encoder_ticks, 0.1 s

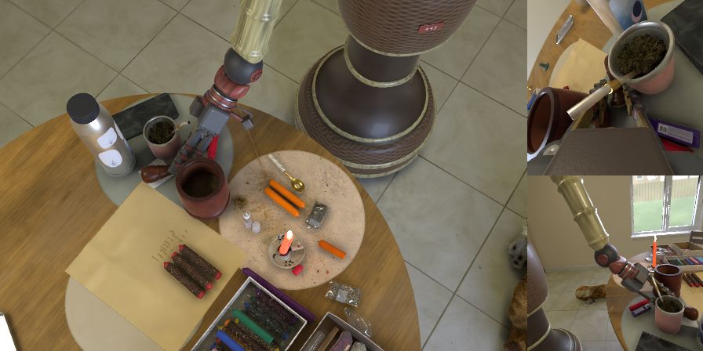R joints 59 42 43 74 -4 -28 46, 444 -661 34, 42 -63 -65, -85 -2 -53, 32. Torso joints 263. Camera 960 -534 1120, -38 5 -92, 17 99 -2
2715,2529,2532,2889,2007,1725,2573,32,263

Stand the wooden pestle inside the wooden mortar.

2714,2532,2531,2887,2009,1725,2572,1,263
